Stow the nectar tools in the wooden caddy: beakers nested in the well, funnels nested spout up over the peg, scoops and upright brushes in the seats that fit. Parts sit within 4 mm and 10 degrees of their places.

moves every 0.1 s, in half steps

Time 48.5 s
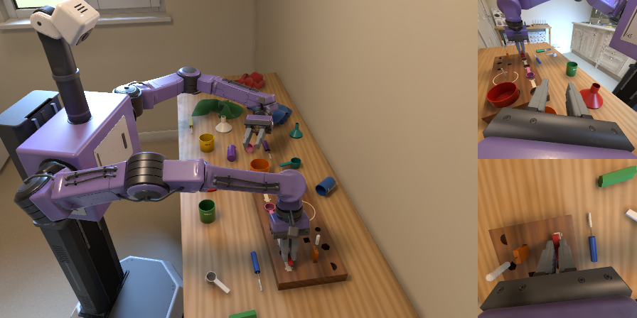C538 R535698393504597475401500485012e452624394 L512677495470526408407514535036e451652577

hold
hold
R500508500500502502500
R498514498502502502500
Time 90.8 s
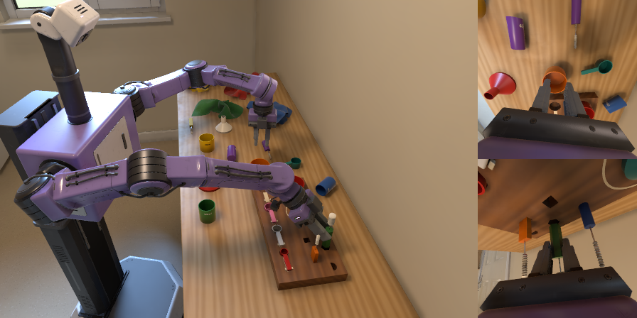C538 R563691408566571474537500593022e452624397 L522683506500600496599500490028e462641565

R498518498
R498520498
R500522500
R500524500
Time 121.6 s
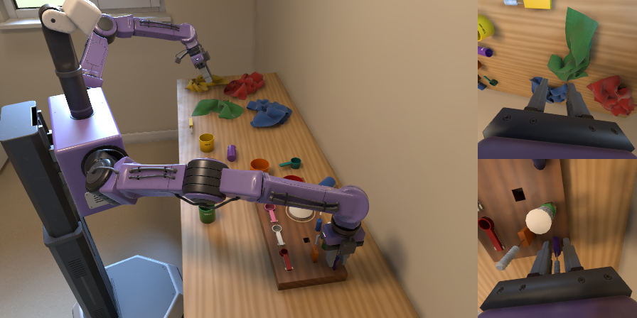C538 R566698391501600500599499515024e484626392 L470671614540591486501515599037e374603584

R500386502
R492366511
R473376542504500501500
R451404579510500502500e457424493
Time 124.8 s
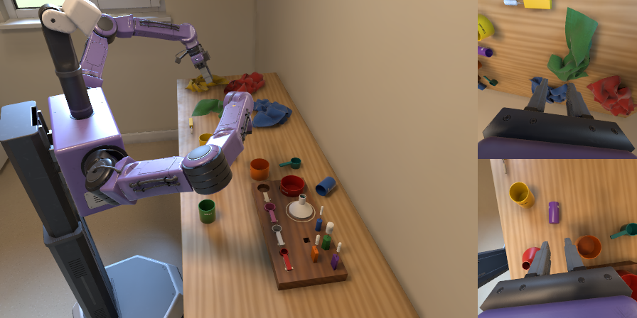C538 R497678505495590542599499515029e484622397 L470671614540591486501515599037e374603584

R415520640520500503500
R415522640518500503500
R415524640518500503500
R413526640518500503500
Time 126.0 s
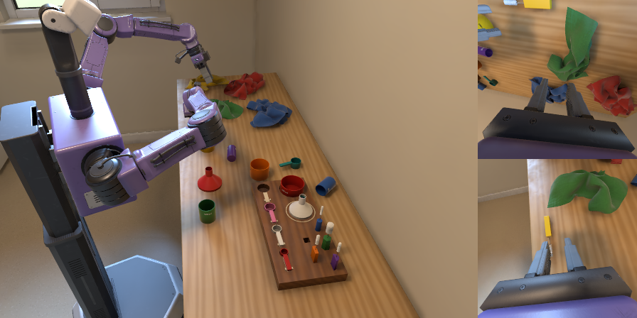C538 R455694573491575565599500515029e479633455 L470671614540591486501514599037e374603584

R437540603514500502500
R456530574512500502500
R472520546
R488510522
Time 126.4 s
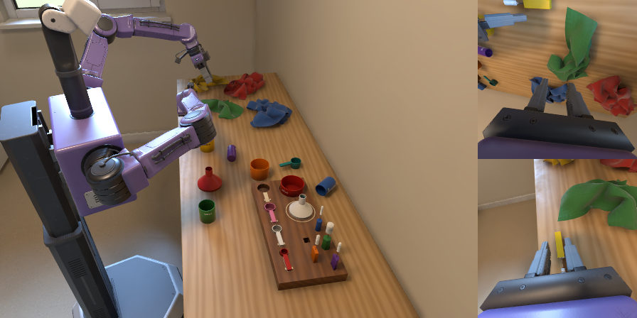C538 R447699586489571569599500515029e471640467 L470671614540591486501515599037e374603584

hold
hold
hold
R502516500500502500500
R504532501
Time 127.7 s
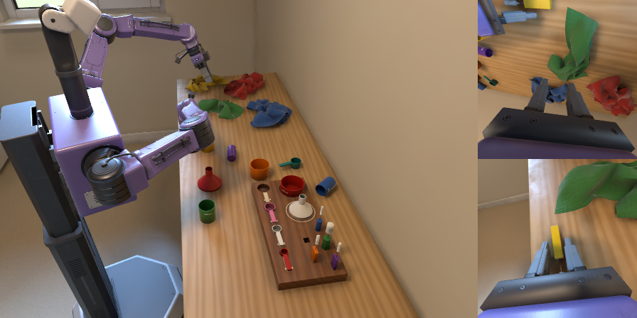C538 R447710586491571570599500513029e470646469 L470671614540591486501515599037e374603584

hold
R500498500500500500470
hold
hold
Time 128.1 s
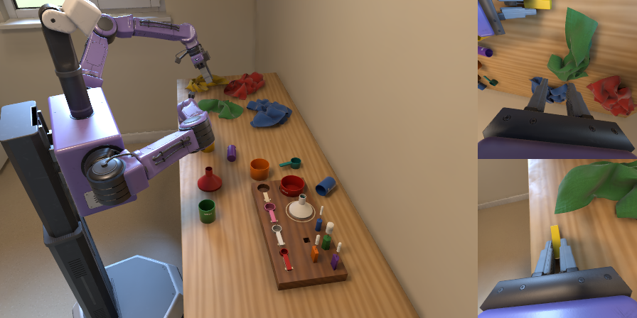C538 R447710586491571570599500513015e470646469 L470671614540591486501515599037e374603584

hold
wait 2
R506470491498500500500
R514438478494500499500
R533414445486500498500
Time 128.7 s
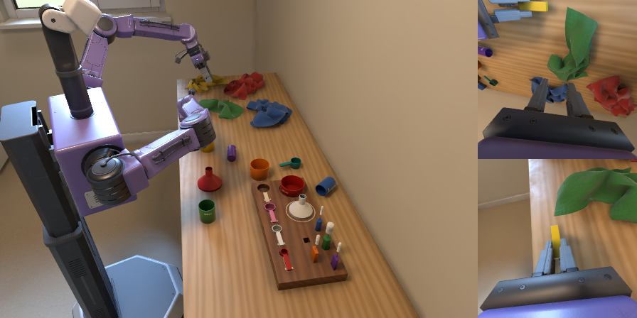C538 R449704584491572569599500513015e471643468 L470671614540591486501515599037e374603584

R553412413478500496500
R567418387470500495500
R575424374466498497500
R578434369464498496500
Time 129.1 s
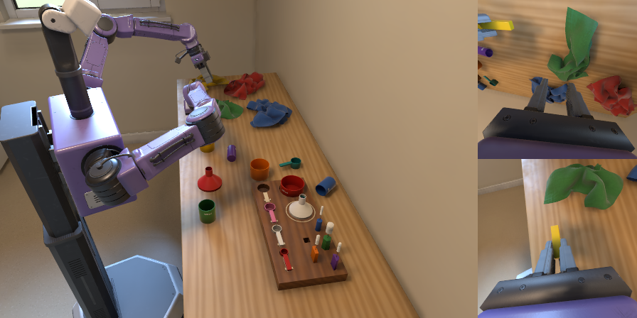C538 R460690566493582557599499513015e478631456 L470671614540591486501515599037e374604584

R581440365462498496500
R581448361462500496500
R582450359460500496500
R584460356460500496500
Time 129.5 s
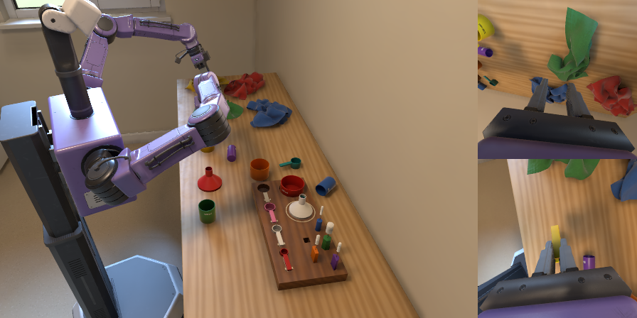C538 R474681544496592539599499513015e482621441 L470671614540591486501515599037e374604584

R586470354460500496500
R587482352460498496500
R587492350458500495500
R587496350458500495500
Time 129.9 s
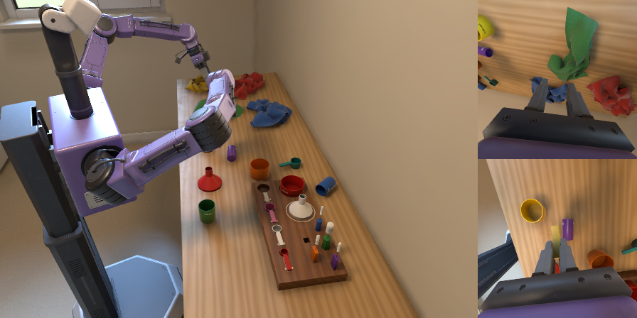C538 R488678519498598518599499514015e483615427 L470671614540591486501515599037e374604584

R589498350458500495500
R589500350458500495500
R589502350458500495500
R587502350458500495500
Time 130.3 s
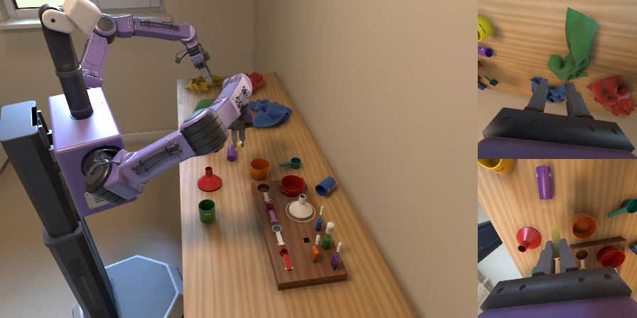C538 R503678494501600495599500514015e482611418 L470671614540591486501515599037e374604584

R587502350461500494500
R589504350461500494500
R589504350461500494500
R589506350458500495500e486480486
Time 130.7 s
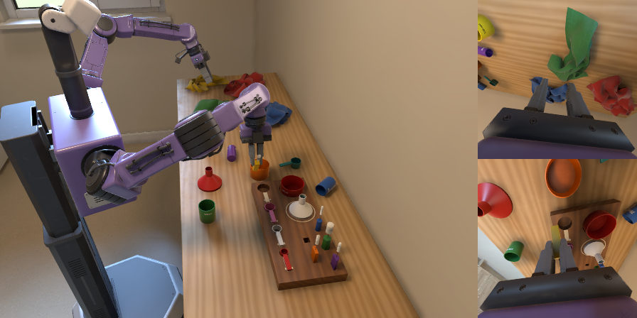C538 R518679470504596474599499514015e479608411 L470671614540591486501515599037e374603584

R589506350458500495500
R589510352458500495500
R589514352461498494500
R587520352461498494500
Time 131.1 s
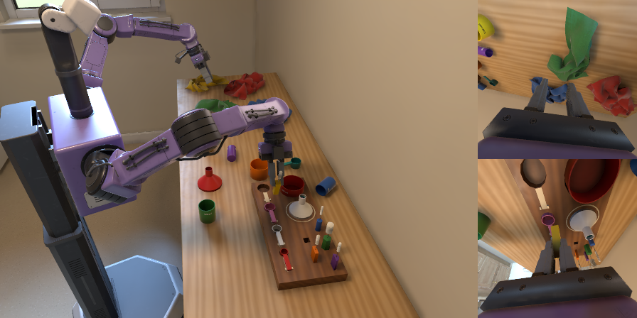C538 R532681445507588453599500515015e478606409 L470671614540591486501515599037e374603584

R586524354461498494500
R583530360462500494500
R578534371464500494500
R564540395470500495500
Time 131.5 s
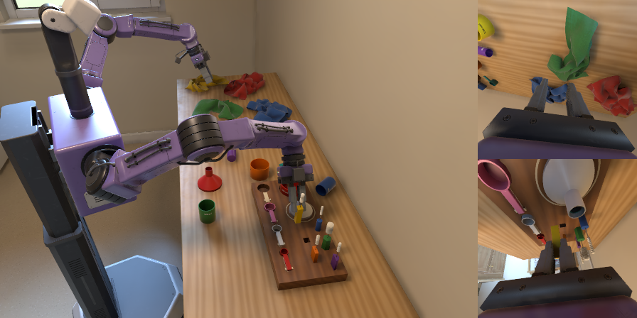C538 R546686422509576436599500515015e480610409 L470671614540591486501515599037e374603584

R545542424478498496500
R525532457
hold
hold
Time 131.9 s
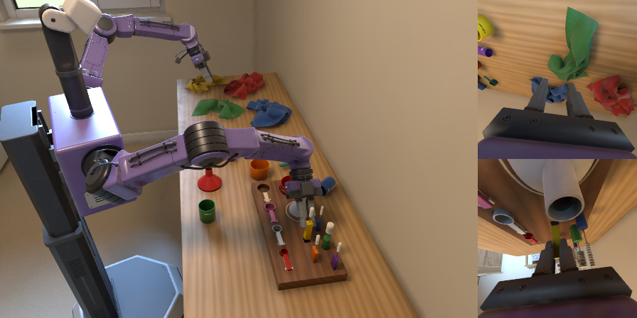C538 R551691415511571431599500515015e483614410 L470671614540591486501515599037e374603584

hold
hold
R500508500
R500514500
R500520500
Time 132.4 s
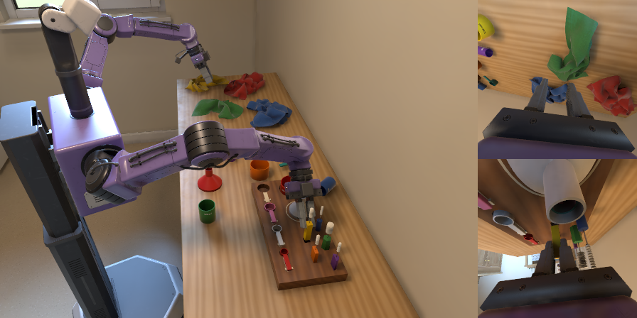C538 R551692415511571430599500515015e483615410 L470671614540591486501515599037e374603584

R500520500
R500522500
R500524500
R500528500500500500500
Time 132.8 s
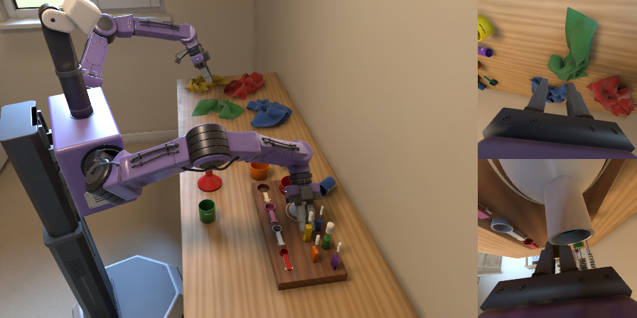C538 R551695415511571430599500515015e484616410 L470671614540591486501515599037e374603584

R500528500
R500522500
R500514500
hold
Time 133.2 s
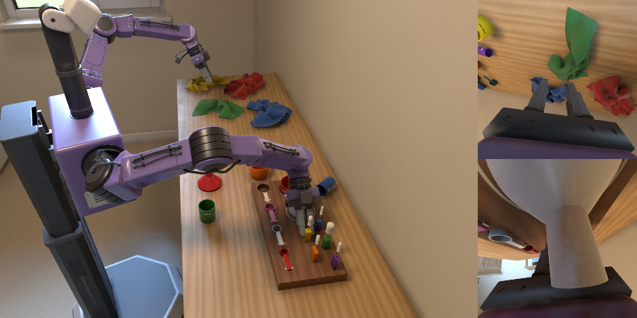C538 R551699415511571430599500515015e485619411 L470671614540591486501515599037e374603584

hold
R500500500
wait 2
R500500500500500500514
hold
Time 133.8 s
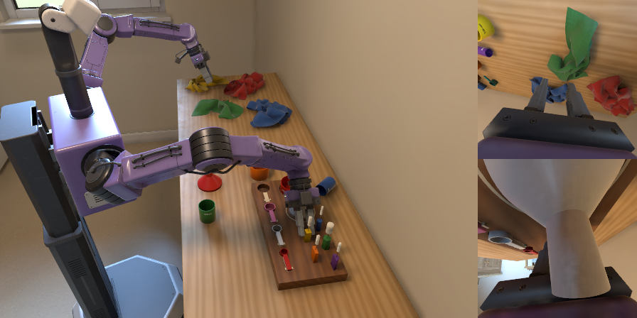C538 R551700415511571430599500515029e486619411 L470671614540591486501515599037e374603584

hold
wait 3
R500470500
R500438500
R500398500
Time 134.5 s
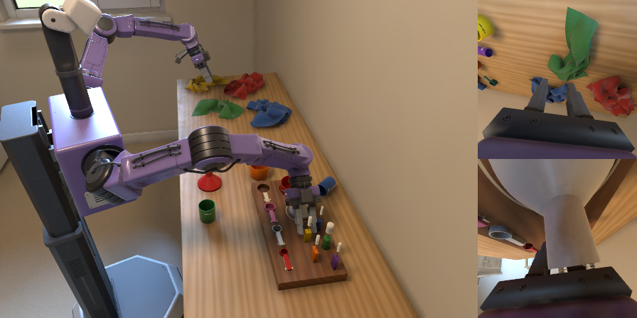C538 R551696415511571430599500515029e485617410 L470671614540591486501515599037e374603584

R495378503
R490374523506506499500
R480388547513514496540
R469430580521524493540
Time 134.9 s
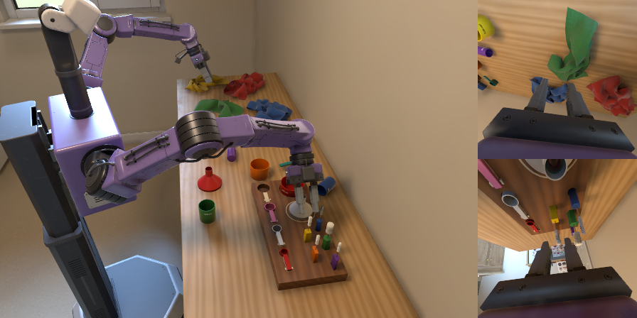C538 R549676418510573432599499513040e479607410 L470671614540591486501515599037e374603584

R461472603528530492540
R457506617532534493516
R456522623532536491500
R454528624534536491500
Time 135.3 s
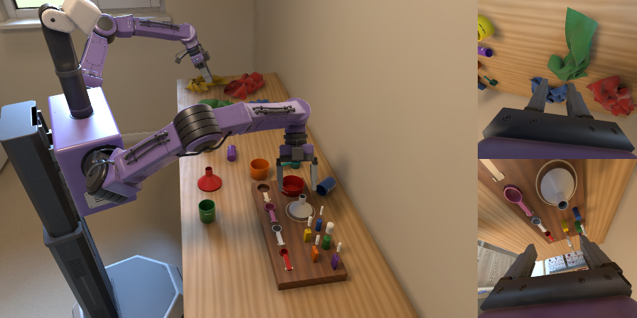C538 R543673436502583444600493494084e479607415 L470671614540591486501515599037e374603584

R454532624534536491500
R454534624534536491500
R454536624534536491500
R456538625534536489500
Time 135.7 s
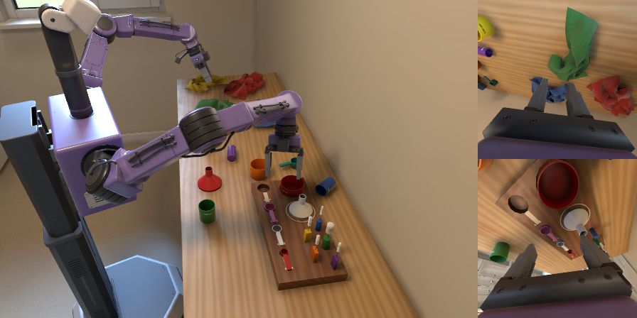C538 R535678457497592461596491472084e481610417 L470671614540591486501515599037e374603584

R456540625536536490500
R456542625536536490500
R458542625536536492500
R458542623534534491500
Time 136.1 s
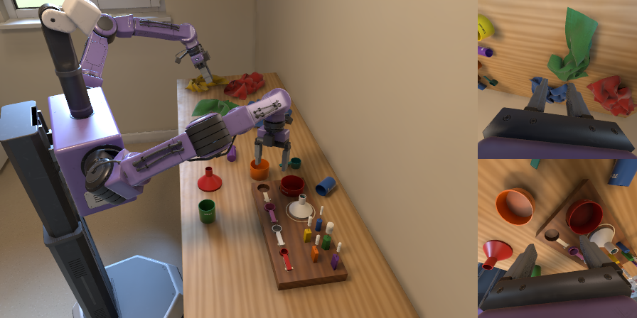C538 R528685478497598480587493451084e484615420 L470671614540591486501515599037e374603584

R461542617534534491500
R468536598528528492500
R475528577523522494500
R484518546515514496500
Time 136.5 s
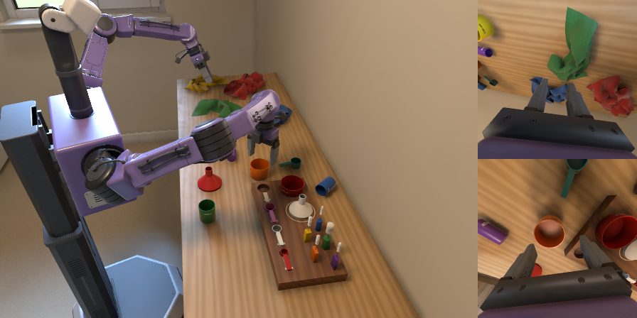C538 R522691495499600496577498436084e486620423 L470671614540591486501515599037e374603584

hold
hold
hold
hold
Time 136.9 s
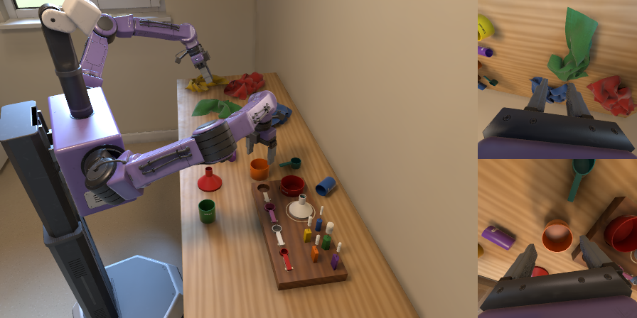C538 R521692498500600500575500434084e487621423 L470671614540591486501515599037e374603584

R500514500
R500530500
R502542500
R502544500
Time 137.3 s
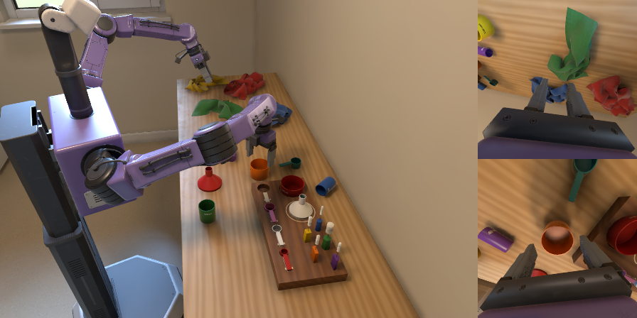C538 R521696498500600500575500434084e487623423 L470671614540591486501515599037e374603584

R500538500
R500530500
R500518500
R500510500
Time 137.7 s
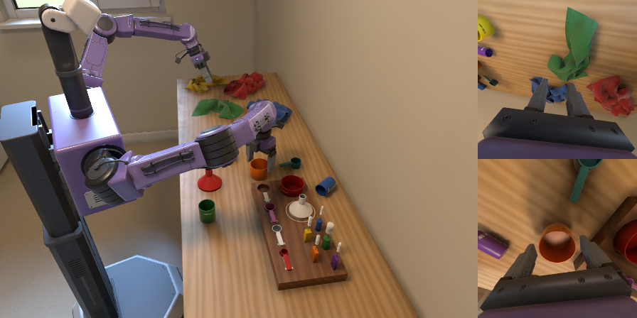C538 R521701498500600500575500434084e488626424 L470671614540591486501515599037e374603584

hold
hold
hold
R500500500498500500460
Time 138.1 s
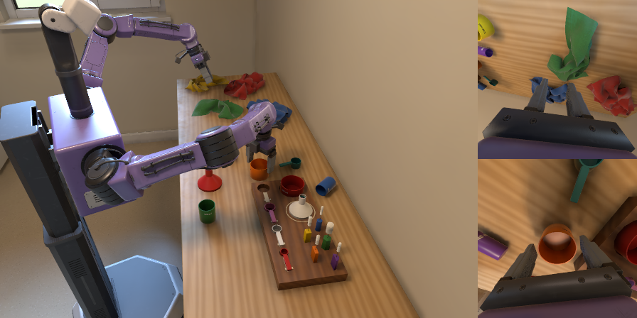C538 R521702498500600500575500434084e488626424 L470671614540591486501515599037e374603584

R500500500498500500460
R500500500500500500460
R500500500500500500490
R500500500500500500490
R500500500500500500490
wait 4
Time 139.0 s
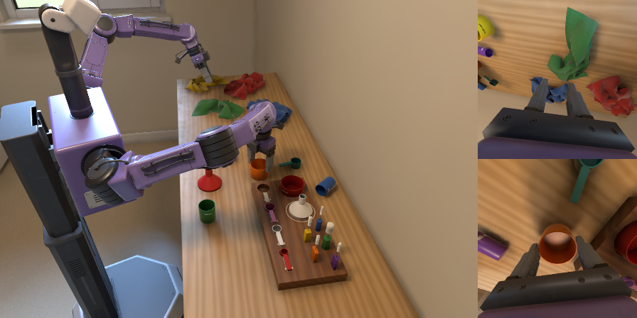C538 R521702498500600500575500434070e488626424 L470671614540591486501515599037e374603584

R503474494500502500500
R510448487500506500500
R525420474500514500500
R537408457500522500500
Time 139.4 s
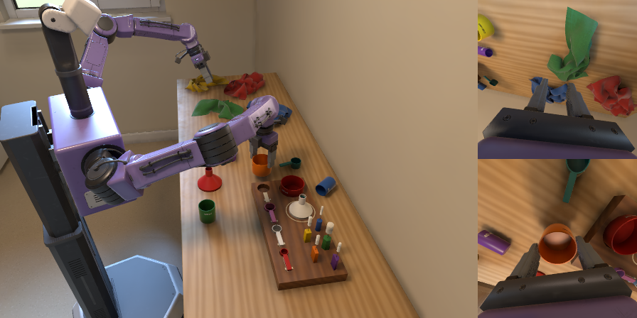C538 R523694496500600500572500431070e487623422 L470671614540591486501515599037e374603584

R550408441500530500500
R560418429500536500500
R570442420498540500500
R574464417498544500500
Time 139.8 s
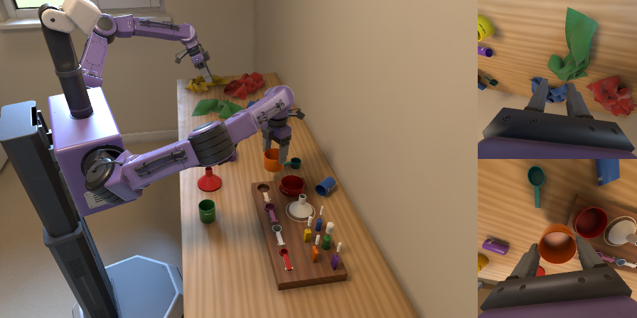C538 R534681484500600500556500417070e485618416 L470671614540591486501515599037e374603584

R572488418498542500500
R567504424500540500500
R555518438500532500500
R540526452500524500500
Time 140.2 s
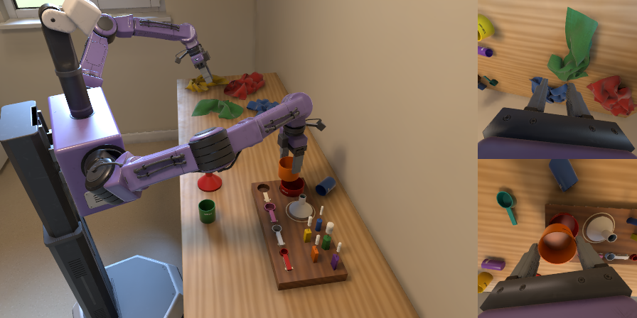C538 R545681472500600500536500407070e486620412 L470671614540591486501515599037e374603584

R523522473500514500500
R510512487
hold
hold
hold
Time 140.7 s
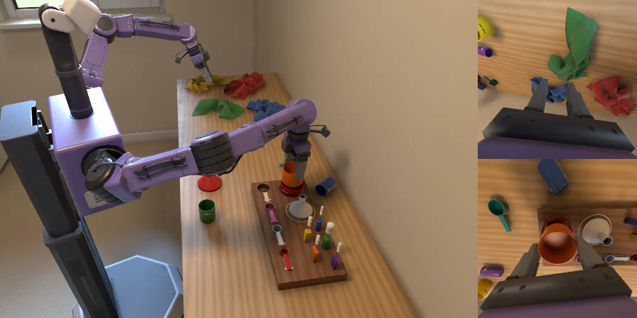C538 R547683469500600500532500405070e487621411 L470671614540591486501515599037e374603584

R500508500500500498500
R500514500
R500520500501500496500
R500520500500500498500
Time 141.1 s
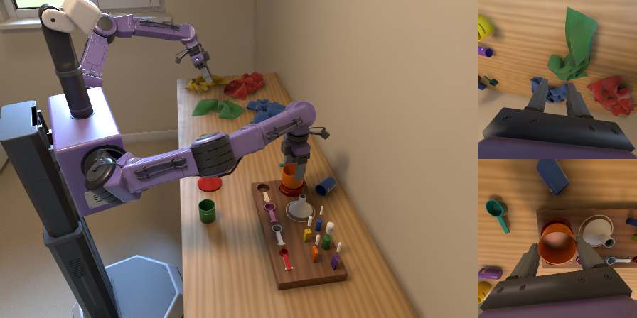C538 R547686469501600500532500405070e487622410 L470671614540591486501515599037e374603584

R500524500
R500528500
R500534500
R500536500
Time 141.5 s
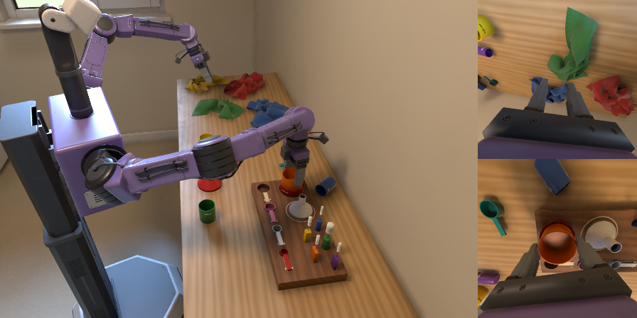C538 R547691469501600500532500405070e487624410 L470671614540591486501515599037e374603584

R500536500
R500532500
R498524500
R498516500
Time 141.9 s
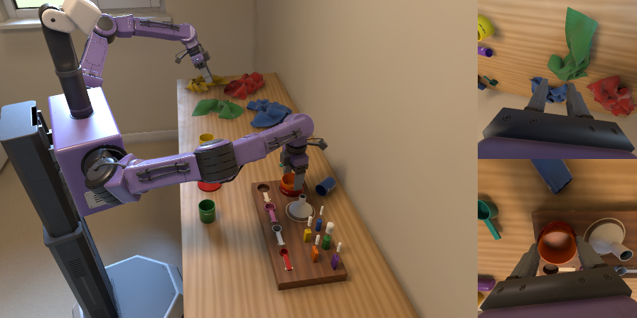C538 R547696469501600500532500405070e488626410 L470671614540591486501515599037e374603584

hold
hold
R500500500
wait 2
R500500500500500500514
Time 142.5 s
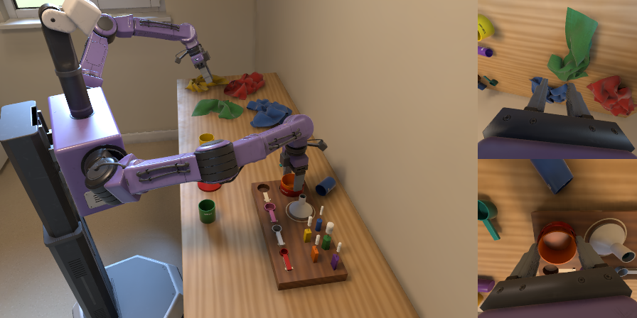C538 R547697469501600500532500405070e488627410 L470671614540591486501515599037e374603584

hold
hold
hold
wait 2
R493474505
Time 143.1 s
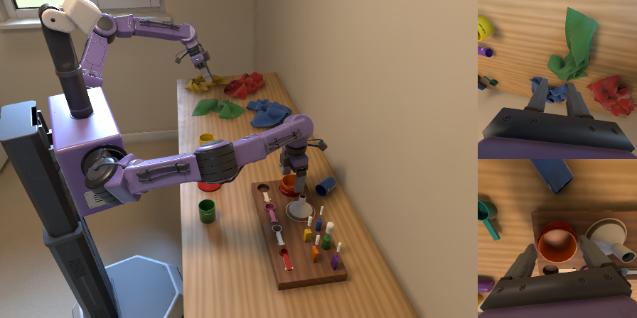C538 R547697469501600500532500405084e488627410 L470671614540591486501515599037e374603584

R484452514500498500500
R459442538500492500500
R434452560500486500492
R414468579500482500500e488466522
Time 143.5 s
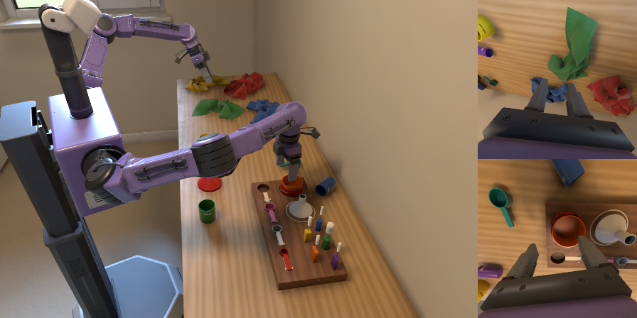C538 R539688476502600500537500407076e487622410 L470671614540591486501515599037e374603584

R405480586500482500500
R402490590500482502500
R400494589500482502500
R402496590500482502500
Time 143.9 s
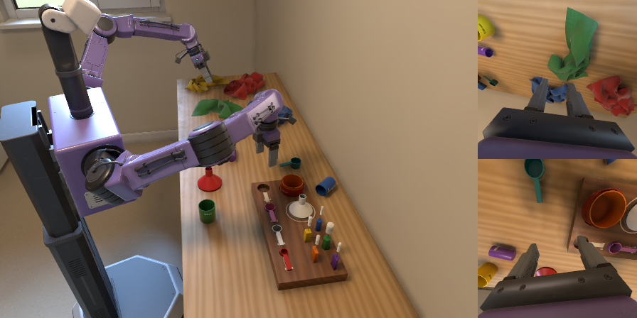C538 R523686491501600500546499411076e485618416 L470671614540591486501515599037e374603584

R402498590500480502500
R402500590500480502500
R400504589500480502500
R400504589500482500500
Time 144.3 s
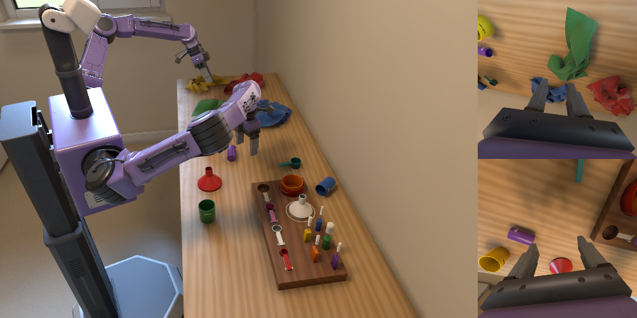C538 R507686506501600499556499417076e484617425 L470671614540591486501515599037e374603584

R400506589502482500500
R402508590502482500500
R402510590502480500500
R402512590500480500500
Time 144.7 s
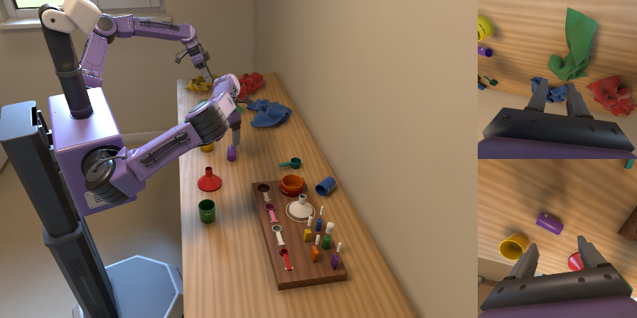C538 R490688521501600500565499424076e481617438 L470671614540591486501515599037e374603584

R403512588500482500500
R405512586500482502500
R412514579502484502500
R426512567502486502500
